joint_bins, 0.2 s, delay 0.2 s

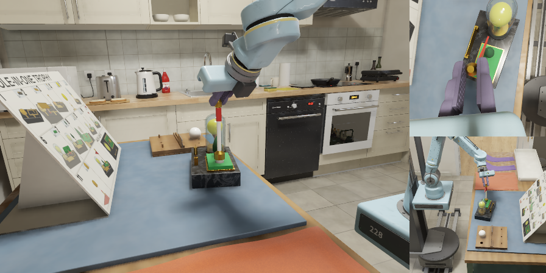R joints 0 12 -15 119 -75 50 -86, 477 -219 203, 19 -70 -69, -97 -25 -1, 14. Torso joints 493. Base. Camera 669 316 279, -26 -93 -27, -96 28 -4

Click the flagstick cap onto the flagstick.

128 128 128 128 128 128 128 87 128 128 128 128
